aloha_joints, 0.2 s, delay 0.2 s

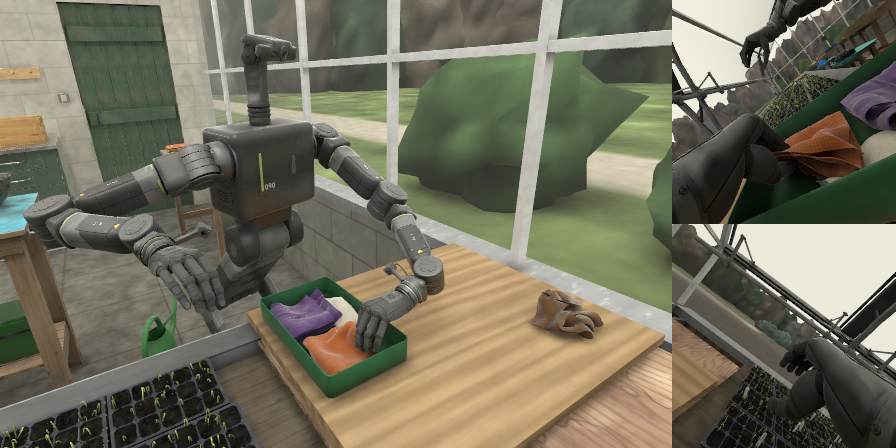R joints -53 67 51 128 12 -24 65, 442 -448 1029, 70 -3 -71, 71 -4 70, 50, tips 15 15 125, 21 79 125, 4 79 126, -12 80 122, -28 81 110. L joints 65 -1 -79 35 -40 60 83, 507 -152 817, -10 -53 -84, 16 83 -54, 0, tips 16 -34 125, 22 -50 126, 4 -49 126, -12 -47 121, -27 -49 109. Torso joints 284. Base. Camera 984 -699 1379, -66 66 -36, 72 69 -4
[1.139, -0.022, -1.375, 0.608, -0.694, 1.055, 1.440, 0.00, 0.016, -0.034, 0.125, 0.022, -0.050, 0.126, 0.004, -0.049, 0.126, -0.012, -0.047, 0.121, -0.027, -0.049, 0.109, -0.925, 1.175, 0.887, 2.230, 0.210, -0.428, 1.141, 0.52, 0.015, 0.015, 0.125, 0.021, 0.079, 0.125, 0.004, 0.079, 0.126, -0.012, 0.080, 0.122, -0.028, 0.081, 0.110, 0.284, 0.000, 0.000, 0.000]

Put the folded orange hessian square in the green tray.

[1.138, -0.023, -1.376, 0.613, -0.695, 1.049, 1.443, 0.00, 0.016, -0.039, 0.123, 0.021, -0.055, 0.127, 0.004, -0.054, 0.126, -0.013, -0.056, 0.122, -0.030, -0.058, 0.110, -0.925, 1.175, 0.888, 2.230, 0.210, -0.427, 1.141, 0.52, 0.015, 0.014, 0.125, 0.021, 0.079, 0.125, 0.004, 0.079, 0.125, -0.012, 0.080, 0.122, -0.027, 0.081, 0.109, 0.284, 0.000, 0.000, 0.000]
